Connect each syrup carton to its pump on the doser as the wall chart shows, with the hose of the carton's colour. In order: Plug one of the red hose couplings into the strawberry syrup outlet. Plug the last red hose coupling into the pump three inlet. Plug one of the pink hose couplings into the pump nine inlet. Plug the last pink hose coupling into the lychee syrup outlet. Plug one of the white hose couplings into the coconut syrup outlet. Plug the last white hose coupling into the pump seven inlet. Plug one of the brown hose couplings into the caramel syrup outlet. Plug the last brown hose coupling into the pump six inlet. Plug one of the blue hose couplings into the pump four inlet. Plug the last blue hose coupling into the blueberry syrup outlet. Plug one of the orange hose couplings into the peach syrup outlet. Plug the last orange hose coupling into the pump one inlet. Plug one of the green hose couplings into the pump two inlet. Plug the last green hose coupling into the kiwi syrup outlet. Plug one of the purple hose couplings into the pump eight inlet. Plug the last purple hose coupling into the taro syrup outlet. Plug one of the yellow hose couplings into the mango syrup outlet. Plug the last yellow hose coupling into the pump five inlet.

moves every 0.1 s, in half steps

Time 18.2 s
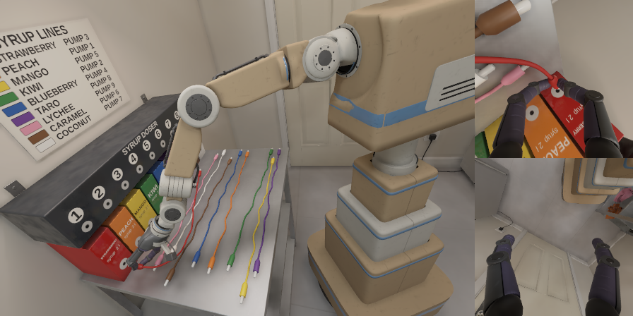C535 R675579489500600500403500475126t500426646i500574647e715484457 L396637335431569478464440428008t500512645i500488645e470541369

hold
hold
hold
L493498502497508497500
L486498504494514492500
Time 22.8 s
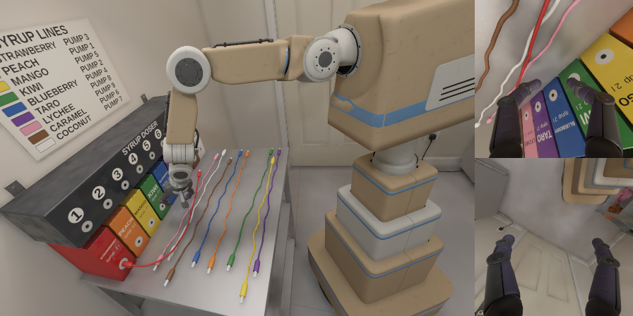C535 R675579489500600500403500475126t500426646i500574647e715484457 L415632393456584531416473453042t500530646i500471646e470522375

L532502600527526490500
L537506600523528489500
L541510599521528488500
L541512599517530487500
L535512599514530486500
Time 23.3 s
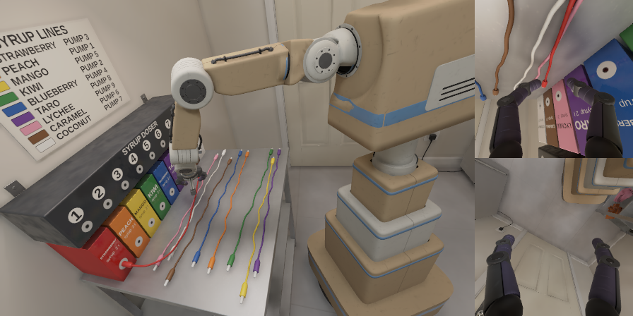C535 R675579489500600500403500475126t500426646i500574647e715484457 L425635421476580556404490473042t500530646i500471646e469529374

L520510594507530486500
L505506589503528486500
L496500573501520490500
L495498551501510496500
L498498531501504498500
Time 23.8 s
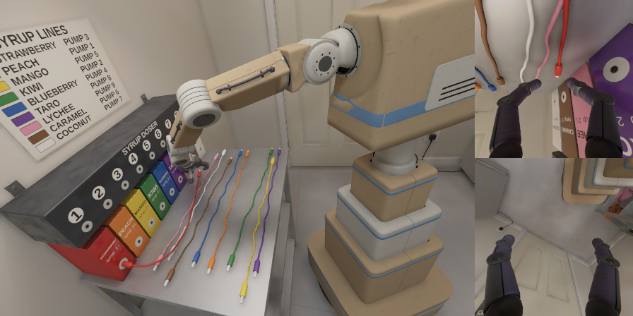C535 R675579489500600500403500475126t500426646i500574647e715484457 L425638440493579561401499490042t500530646i500471646e468543374

L498498516
L499498508
hold
hold
hold
L503496499500502500500
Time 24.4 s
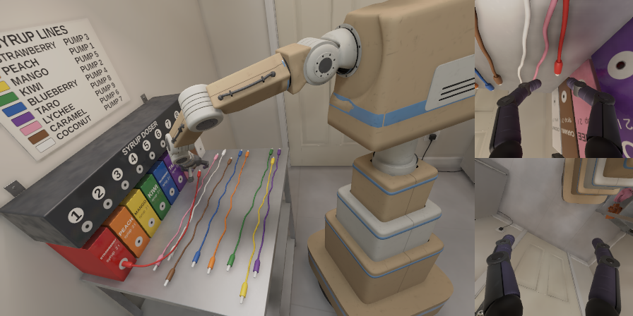C535 R675579489500600500403500475126t500426646i500574647e715484457 L425638442494579561400500490042t500530646i500471646e469546375

hold
hold
hold
L498506499t500495500i500504500
L493518502499502502500
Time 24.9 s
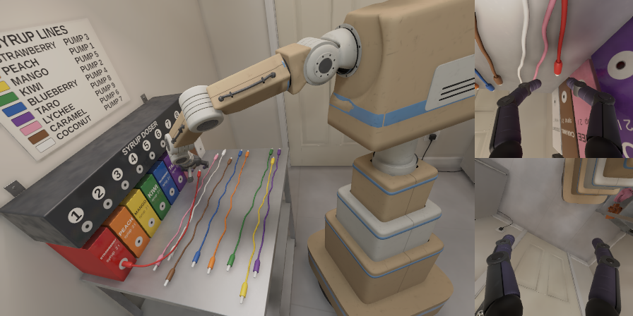C535 R675579489500600500403500475126t500426646i500574647e715484457 L424639442495579561400500491040t500529646i500472646e469547376

L490524505t500495500
L492524504t500495500i500504500
L497520501t500495500i500504500
L500514500t500495500
L503508499498500499500t500495500i500504500
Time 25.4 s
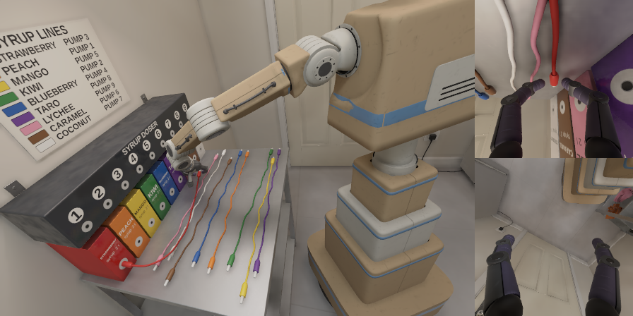C535 R675579489500600500403500475126t500426646i500574647e715484457 L422645443495579561400500492025t500520646i500478646e470556380

L503504499t500495500
L503504499500500500500t500495500i500504500
L503504499t500495500i500504500
Lt500495500
Lt500495500i500504500
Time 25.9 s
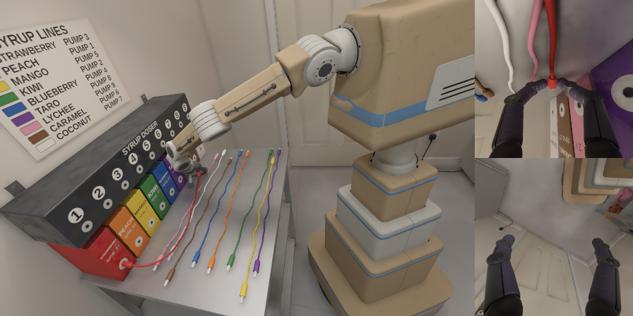C535 R675579489500600500403500475126t500426646i500574647e715484457 L422646443495579561400500492014t500513646i500483646e470558381

Lt500499500i500501501
Lt500495497i500508497
Lt500489495i500517493
L505500498t500484492i500523489
L505496498t500485493
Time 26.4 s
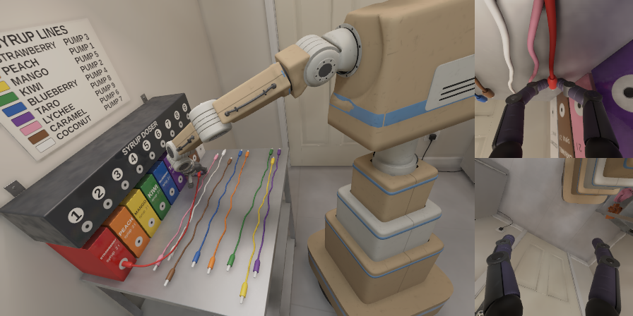C535 R675579489500600500403500475126t500426646i500574647e715484457 L422647443495579561400500492010t500511645i500485646e470558381

L505492498t500485493
L505486498t500487495i500518493
L503482497t500492497i500511496
L503482499t500494498i500509497
L504488499
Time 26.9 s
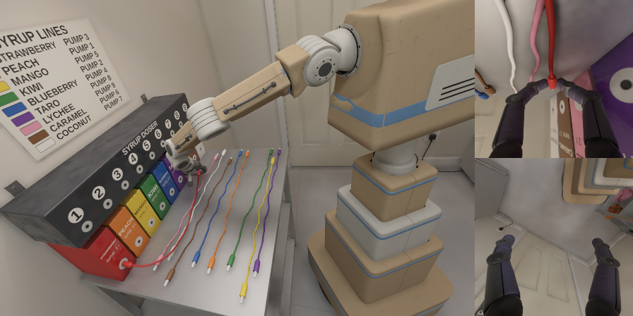C535 R675579489500600500403500475126t500426646i500574647e715484457 L422644443495580560400500492010t500511646i500485646e470555380

L503492499
hold
hold
L504486495t500492496i500512495
L505474491500496500500t500487494i500519492
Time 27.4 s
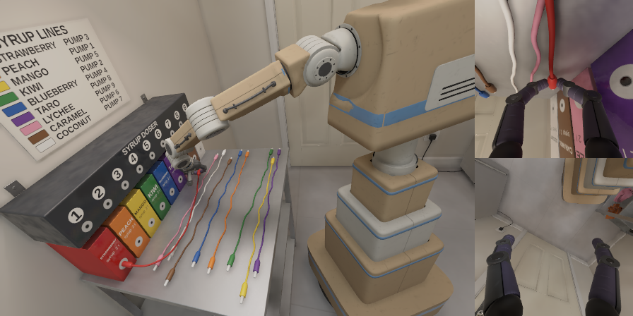C535 R675579489500600500403500475126t500426646i500574647e715484457 L422644443495580560400500492010t500511646i500485646e470554379

L506466483502492501500t500486494i500520491
L507464475504488501500t500486494i500521491
L508466465506484500500t500484493i500523489
L511466457506482500500t500486494i500521491
L512464443507476498500t500485493i500523489
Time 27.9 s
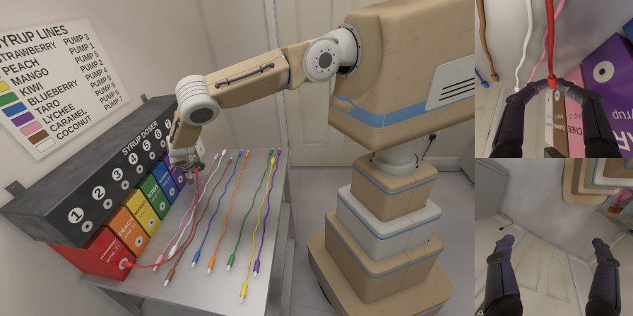C535 R675579489500600500403500475126t500426646i500574647e715484457 L423635436487578561402500480009t500510646i500485646e468538374

L510460429509470499500t500482491i500528486
L510456417511468500500t500479488i500532482
L508450410511466500500t500476486i500536479e505450510
L503446408510464497500t500473484i500539475
L498444408508464496500t500471482i500542471
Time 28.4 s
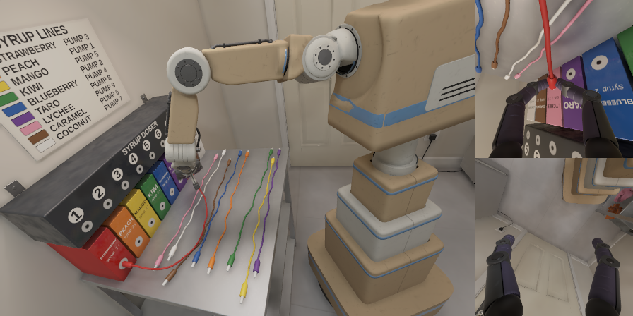C535 R675579489500600500403500475126t500426646i500574647e715484457 L425623414470574560413504451008t500510645i500485646e469522377

L495440407505462498500
L489440409505464498500
L486438412504464495500t500472482
L484436412502462494500
L483434416499464496500
